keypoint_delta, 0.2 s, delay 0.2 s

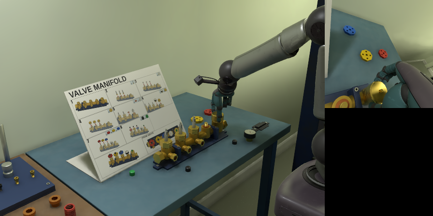R 204 544 1228, -1 100 -1, -1 1 100, 40, tips 14 18 124, 24 72 125, 6 73 125, -10 43 56, -22 42 51. Base. Camera 632, 0 38 92, 100 1 0

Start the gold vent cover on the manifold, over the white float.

R500503498464499535536499470t503522495i499490499m500488497r500500500l500500500 B500500500
